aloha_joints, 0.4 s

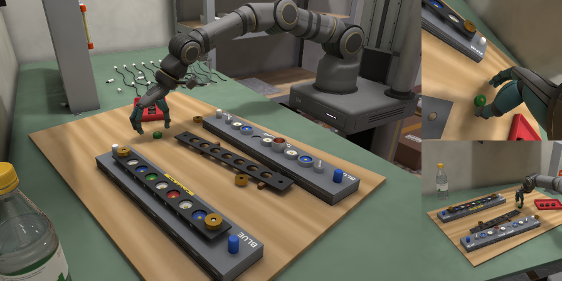R joints 6 63 20 43 -30 41 20, 717 23 45, -2 0 -100, 99 -10 -2, 58, tips 13 4 105, 18 73 106, 4 77 105. Torso joints 462. Base. Camera 909 783 411, -38 -80 -47, -90 44 -3
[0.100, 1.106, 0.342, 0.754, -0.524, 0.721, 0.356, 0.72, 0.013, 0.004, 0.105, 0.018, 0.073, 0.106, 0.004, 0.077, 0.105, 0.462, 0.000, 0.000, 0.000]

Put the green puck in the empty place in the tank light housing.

[0.114, 1.050, 0.330, 0.865, -0.534, 0.651, 0.383, 0.52, 0.013, 0.011, 0.105, 0.018, 0.067, 0.106, 0.004, 0.066, 0.105, 0.462, 0.000, 0.000, 0.000]
